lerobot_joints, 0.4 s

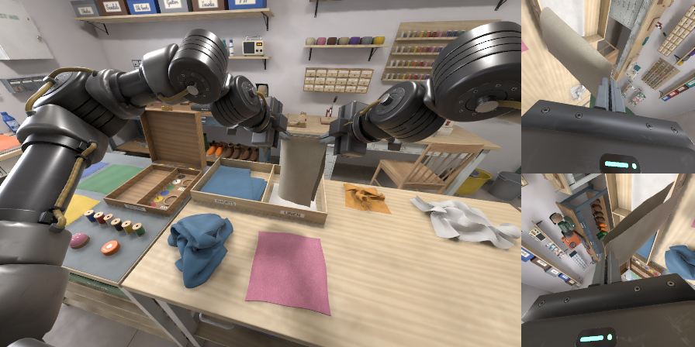R joints 118 27 -86 110 -64 -17 73, 609 -50 1257, 71 43 -56, -61 0 -79, 2. L joints 114 27 -80 110 -70 -19 72, 609 59 1258, 72 -42 -56, 61 0 79, 2. Torso joints 737. Base. Camera 136 20 1451, 80 19 -57, 23 -97 0
{"right_j1.pos": 118.1, "right_j2.pos": 26.7, "right_j3.pos": -86.3, "right_j4.pos": 110.1, "right_j5.pos": -64.2, "right_j6.pos": -17.3, "right_j7.pos": 73.4, "right_grip.pos": 2, "left_j1.pos": 114.1, "left_j2.pos": 27.3, "left_j3.pos": -79.7, "left_j4.pos": 110.1, "left_j5.pos": -69.9, "left_j6.pos": -18.7, "left_j7.pos": 72.4, "left_grip.pos": 2, "t1.pos": 737.2, "forward.pos": 0.0, "left.pos": 0.0, "turn_left.pos": 0.0}

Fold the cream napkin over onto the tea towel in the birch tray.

{"right_j1.pos": 117.1, "right_j2.pos": 22.9, "right_j3.pos": -86.5, "right_j4.pos": 94.3, "right_j5.pos": -65.4, "right_j6.pos": -4.2, "right_j7.pos": 67.1, "right_grip.pos": 0, "left_j1.pos": 113.3, "left_j2.pos": 24.5, "left_j3.pos": -79.7, "left_j4.pos": 94.2, "left_j5.pos": -70.5, "left_j6.pos": -6.0, "left_j7.pos": 64.8, "left_grip.pos": 0, "t1.pos": 737.2, "forward.pos": -0.1, "left.pos": 0.0, "turn_left.pos": 0.0}
